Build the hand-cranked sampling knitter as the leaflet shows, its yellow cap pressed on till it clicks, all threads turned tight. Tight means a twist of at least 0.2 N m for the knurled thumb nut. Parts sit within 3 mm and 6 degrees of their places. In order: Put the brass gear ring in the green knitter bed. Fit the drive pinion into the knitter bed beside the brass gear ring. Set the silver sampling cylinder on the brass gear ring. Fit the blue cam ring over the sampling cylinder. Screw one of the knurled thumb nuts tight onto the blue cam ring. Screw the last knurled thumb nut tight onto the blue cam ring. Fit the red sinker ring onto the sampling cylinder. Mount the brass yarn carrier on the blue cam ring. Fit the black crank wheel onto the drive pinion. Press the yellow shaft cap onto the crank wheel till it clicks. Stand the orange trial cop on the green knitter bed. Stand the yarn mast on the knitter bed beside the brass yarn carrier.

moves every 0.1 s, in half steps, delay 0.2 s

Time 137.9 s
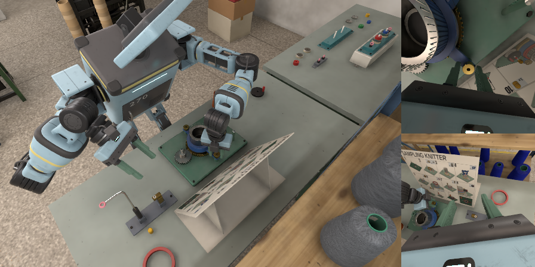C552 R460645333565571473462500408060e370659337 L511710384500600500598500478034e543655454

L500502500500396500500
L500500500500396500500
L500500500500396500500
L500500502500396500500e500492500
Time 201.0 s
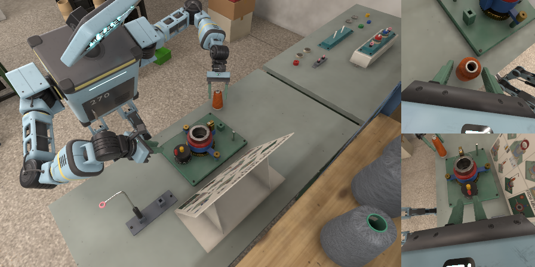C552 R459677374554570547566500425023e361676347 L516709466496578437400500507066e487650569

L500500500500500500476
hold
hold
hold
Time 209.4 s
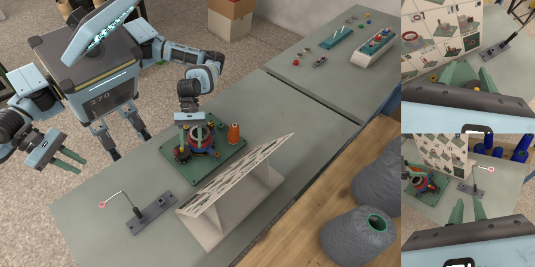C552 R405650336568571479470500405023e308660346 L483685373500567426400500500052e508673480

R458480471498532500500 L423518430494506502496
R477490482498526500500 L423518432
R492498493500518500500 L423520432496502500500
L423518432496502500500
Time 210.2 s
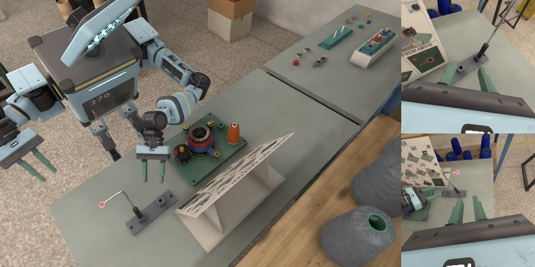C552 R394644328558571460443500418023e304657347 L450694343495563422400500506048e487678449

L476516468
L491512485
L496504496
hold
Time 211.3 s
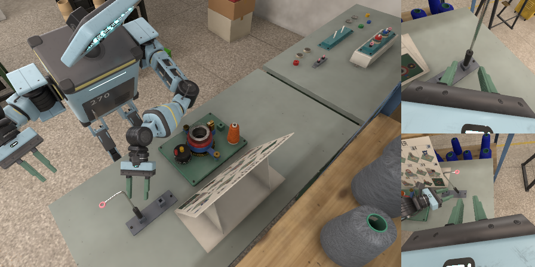C552 R394644328558571460443500418023e304657347 L441698333495562422400500506048e480678443

hold
L499508490
L498518478498500500500
L496526470
L496528466498498500500
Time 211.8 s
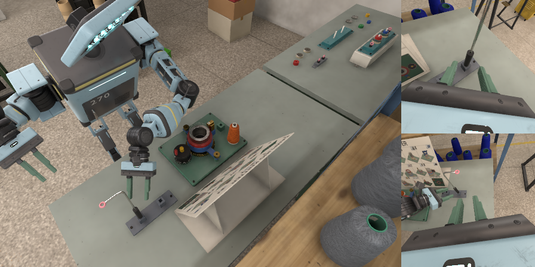C552 R394644328558571460443500418023e304657347 L441699332495562422400500506048e478679442

L496524470
L498518476
L499512482
L499510488
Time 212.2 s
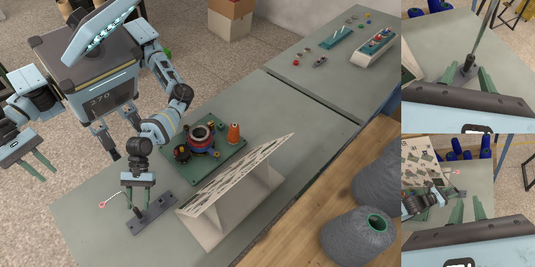C552 R394644328558571460443500418023e304657347 L441705325496561421400500505048e472680438

L498506494
hold
hold
L500500500500500500492
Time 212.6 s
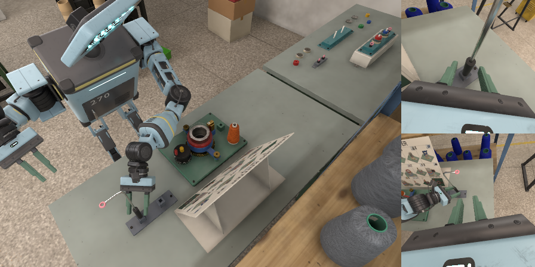C552 R394644328558571460443500418023e304657347 L441706323496561421400500505048e471680437

hold
L500500500500500500492
hold
L502500500500500500492
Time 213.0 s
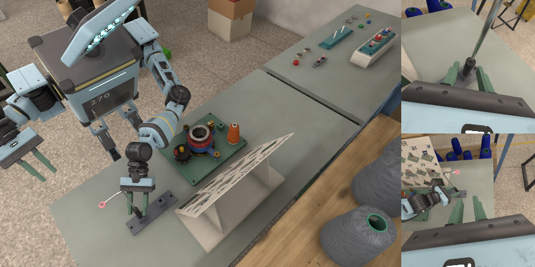C552 R394644328558571460443500418023e304657347 L441706323496561421400500506035e471680437

hold
L500500500500500500492
hold
L500500500500500500492
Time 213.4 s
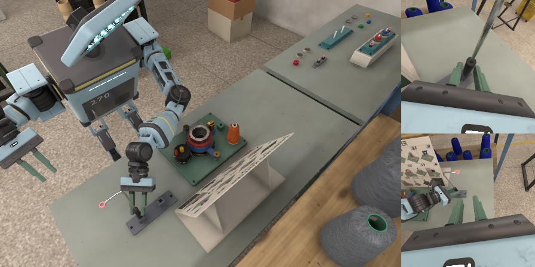C552 R394644328558571460443500418023e304657347 L441707323496561421400500506019e471680438

L500500500
L500498500
L500488500
L500476500500500500493
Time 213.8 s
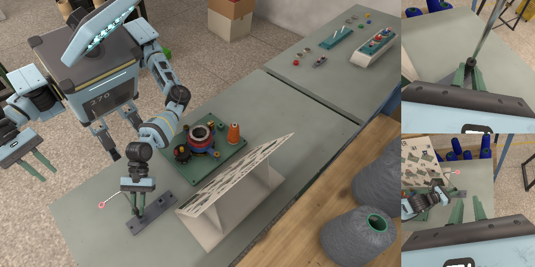C552 R394644328558571460443500418023e304657347 L441706323496561421400500505017e471680437

L500466500
L500458500
L500462500
L498472500
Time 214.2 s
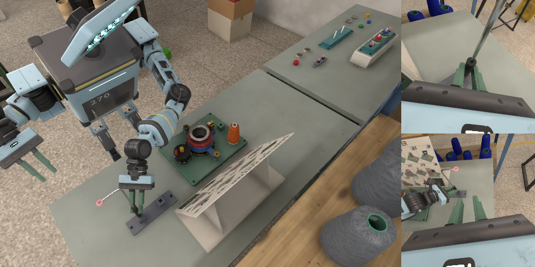C552 R394644328558571460443500418023e304657347 L441700323496561421400500505017e471677437

L498484500
hold
hold
L502482500
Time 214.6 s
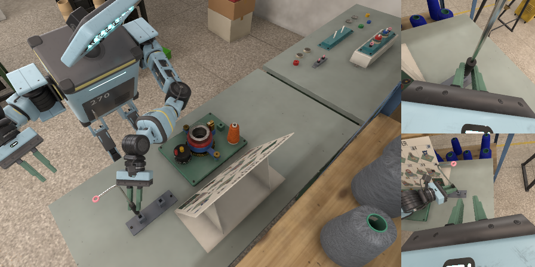C552 R394644328558571460443500418023e304657347 L441696323496561421400500506017e472675436

L502460500
L500432500
L502414502
L513408519
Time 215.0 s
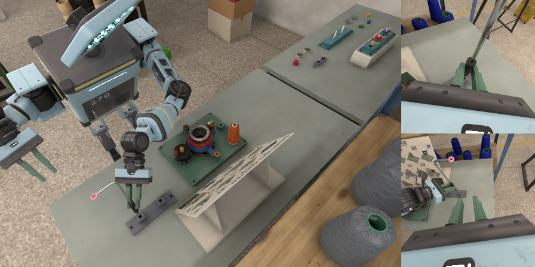C552 R394644328558571460443500418023e304657347 L441688323496561421400500506017e472671436

L525416540
L542438563
L552462582502500500500
L558480590
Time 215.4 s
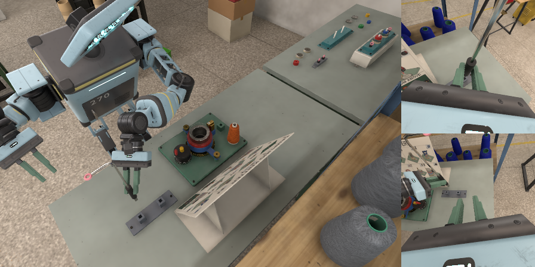C552 R394644328558571460443500418023e304657347 L446670331496561421400500505017e480663440

L556490592e575504571
L556496592
L558500592
L558504592
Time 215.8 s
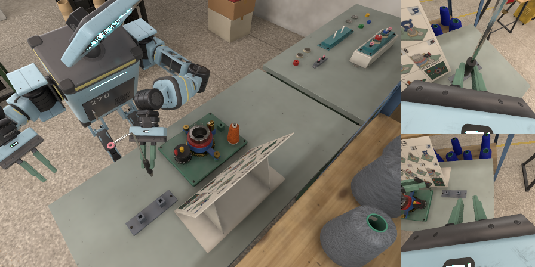C552 R394644328558571460443500418023e304657347 L458667351496561421400501505017e496664455

L558504592
L558502592
L558500592
L558502592
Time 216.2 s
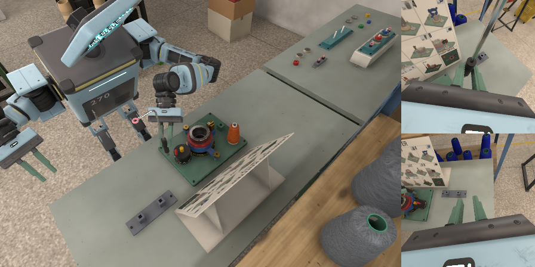C552 R394644328558571460443500418023e304657347 L470667372496561421400500505017e507667474

L558502592e529500608
L558502592
L558502592
L558504592
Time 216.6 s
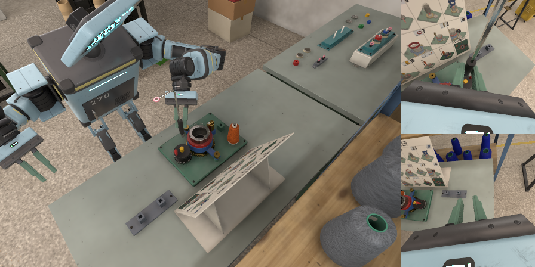C552 R394644328558571460443500418023e304657347 L482667392496561421400501505017e513668498

L558504592
L556512592
L554524588502500502500
L547546575
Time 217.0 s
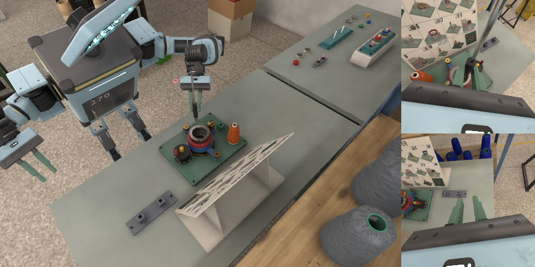C552 R394644328558571460443500418023e304657347 L496669415496561421400501505017e512667524

L536568559
L520584533
L507590513
L500574502
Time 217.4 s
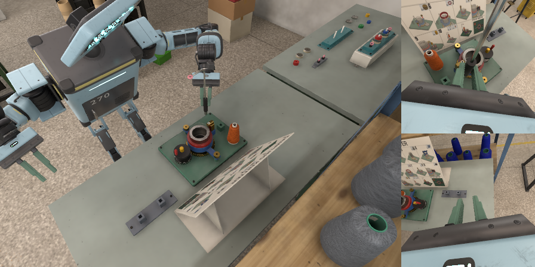C552 R394644328558571460443500418023e304657347 L502682426496562421400500505017e506666543

L500548500500498500500
L500524500
hold
hold
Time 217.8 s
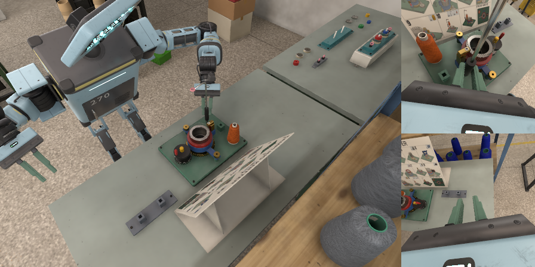C552 R394644328558571460443500418023e304657347 L502693426496562421400500505017e504667545

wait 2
L516500501
L536504501
L554506500498502500500e500496502
L560506500e502494496
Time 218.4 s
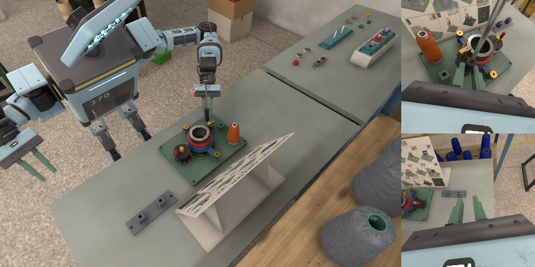C552 R394644328558571460443500418023e304657347 L506694426496562422400500505017e504667545

L552508502498500500500
L536510501
R500498500 L518512501
L506516500
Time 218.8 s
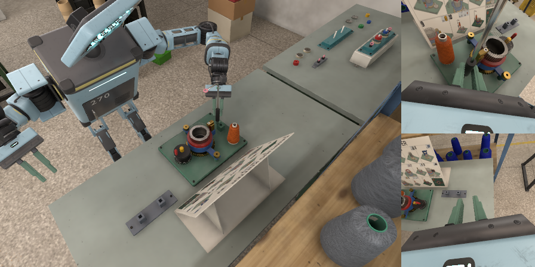C552 R394644328558571460443500418023e304657347 L516695426496561421400500506017e505667545

L500526500
L500532500
L498530500
L498518500
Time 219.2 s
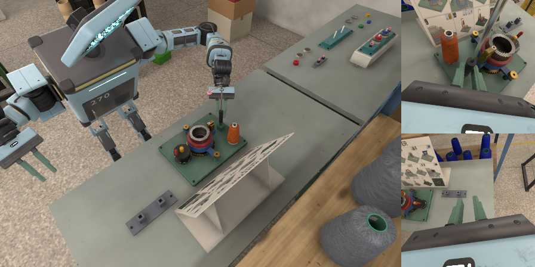C552 R394644328558571460443500418023e304657347 L518701426496561421400500505017e504668545

L498508500
L498504500
hold
hold
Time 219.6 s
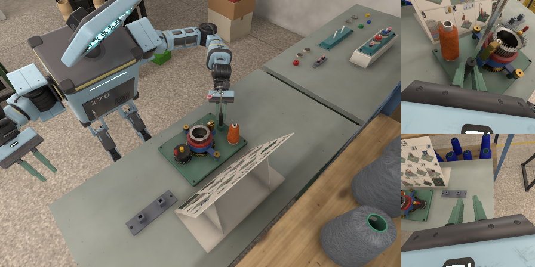C552 R394644328558571460443500418023e304657347 L518703426496561421400501505017e504669545

L498504500500500500523
hold
hold
hold
hold
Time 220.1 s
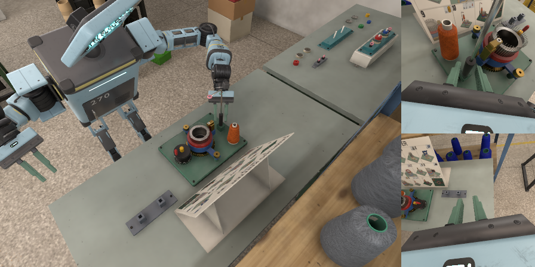C552 R394644328558571460443500418023e304657347 L518703426496561420400501505040e504669545

hold
hold
hold
hold
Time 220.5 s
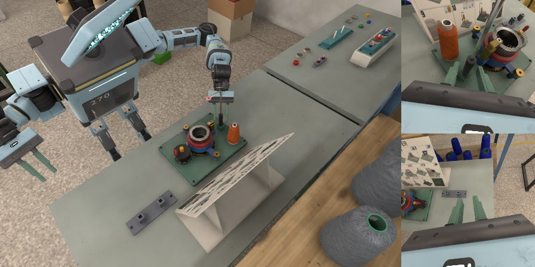C552 R394644328558571460443500418023e304657347 L518703426496561421400501505040e504669545

hold
L501490512
L502478528
L505462546
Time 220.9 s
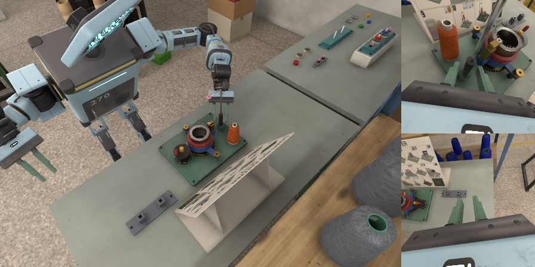C552 R394644327558571460443500418023e304657347 L518702427496561421400500505040e504668546

L504452560
L503448566
L504450562
L505462548
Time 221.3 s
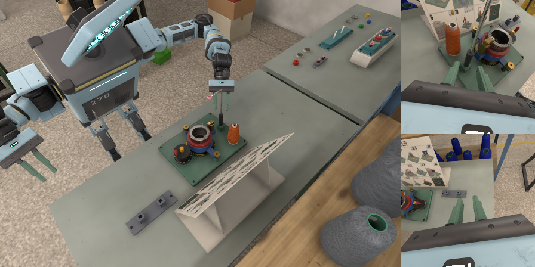C552 R394644328558571460443500418023e304657347 L518693439496561421400501505040e498658556

L504474532
L503486516
hold
hold
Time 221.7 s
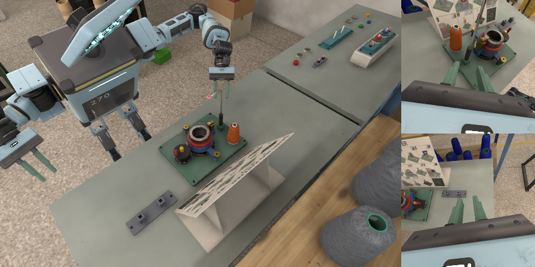C552 R394644328558571460443500418023e304657347 L519687447496561420400501505040e493652562

hold
hold
hold
hold
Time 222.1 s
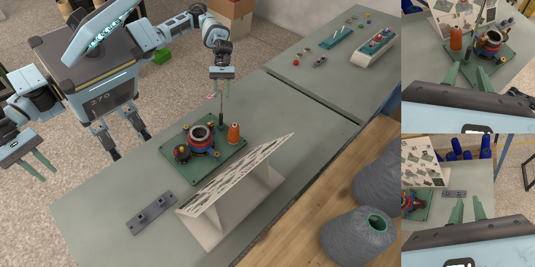C552 R394644328558571460443500418023e304657347 L519687447496561420400501505040e493652562

hold
hold
hold
hold
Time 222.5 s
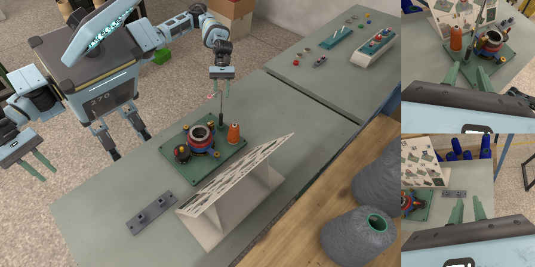C552 R394644328558571460443500418023e304657347 L519687447496561421400501505040e493652562

done
